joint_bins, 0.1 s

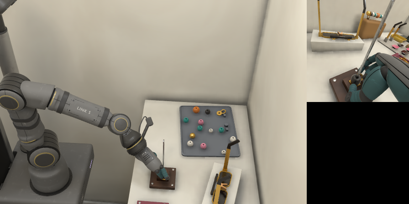R joints -21 -15 -23 130 -50 30 102, 464 -66 857, 40 23 -88, 51 -86 0, 19, tips 14 17 91, 14 61 92, 6 36 60. Torso joints 342. Base. Camera 489 -868 1824, -6 76 -65, 100 7 0

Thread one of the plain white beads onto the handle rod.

128 125 128 130 128 129 126 60 128 128 128 128 128 128 128 128 129 128 128 128 128
